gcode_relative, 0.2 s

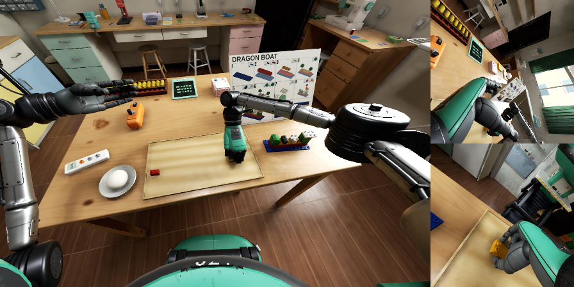R 450 -100 26, 1 0 -100, -99 -13 -1, 22, tips 15 21 125, 15 73 126, 7 43 74, -10 40 66, -22 39 59. L 498 240 299, 0 -99 13, -93 5 37, 96, tips 15 12 123, 21 -106 124, 4 -106 125, -13 -107 122, -28 -104 102. Base. Head -2 44. Camera 142 -3 511, 61 -2 -79, -3 -100 0

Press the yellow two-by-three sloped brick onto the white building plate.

T1 G91 G1 X0.4 Y-0.2 Z-3.7 A0.0 B0.0 C0.0 S14.7
T1 M100 (thumb) 0.1 2.4 0.0
T1 M100 (index) 0.0 -2.8 0.0
